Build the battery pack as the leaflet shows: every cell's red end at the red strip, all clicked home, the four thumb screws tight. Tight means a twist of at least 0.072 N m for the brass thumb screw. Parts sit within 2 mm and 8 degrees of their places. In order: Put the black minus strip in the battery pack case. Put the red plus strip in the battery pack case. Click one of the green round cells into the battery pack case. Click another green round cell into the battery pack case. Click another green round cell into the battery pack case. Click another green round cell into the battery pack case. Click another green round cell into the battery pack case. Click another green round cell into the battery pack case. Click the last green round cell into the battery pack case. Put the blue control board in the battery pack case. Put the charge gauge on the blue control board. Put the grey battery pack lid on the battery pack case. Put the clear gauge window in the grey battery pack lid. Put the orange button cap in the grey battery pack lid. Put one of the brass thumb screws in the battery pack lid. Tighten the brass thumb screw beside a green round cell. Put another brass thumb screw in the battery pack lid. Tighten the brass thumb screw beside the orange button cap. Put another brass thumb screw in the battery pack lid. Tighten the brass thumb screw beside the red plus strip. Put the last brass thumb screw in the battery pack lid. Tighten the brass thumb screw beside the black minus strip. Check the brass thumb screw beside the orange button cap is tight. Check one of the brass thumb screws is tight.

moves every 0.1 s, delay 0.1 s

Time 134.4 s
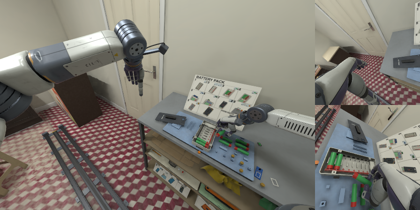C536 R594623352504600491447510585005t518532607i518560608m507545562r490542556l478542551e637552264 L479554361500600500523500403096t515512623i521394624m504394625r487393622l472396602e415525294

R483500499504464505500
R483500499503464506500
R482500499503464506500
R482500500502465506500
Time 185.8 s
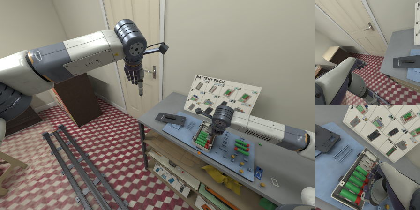C536 R572627348486597482559523578009t518529607i517565608m506543574r490540566l479539559e628571284 L479554361500600500523500403096t515512623i521394624m504394625r487393622l472396602e415525293

R499511500
R500508500
R500505500
R500505500
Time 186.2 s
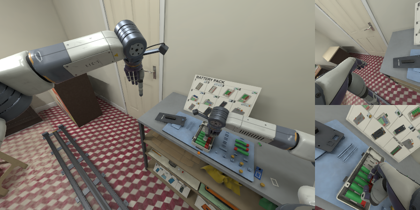C536 R571631348485597481559524577009t518529607i517565608m506543574r490540566l479539559e628572285 L479555361500600500523500403096t515512623i521394624m504394625r487393622l472396602e415525294

R500504500
R500503500
R500504500
R500505500
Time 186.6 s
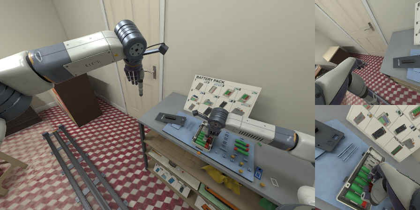C536 R571632348485597481559524577009t518529607i518564607m506543574r490540566l479539559e628572285 L479554361500600500523500403096t515512623i521394624m504394625r487393622l472396602e415525294

R500506500
R500507500
R500508500
Ri500502502
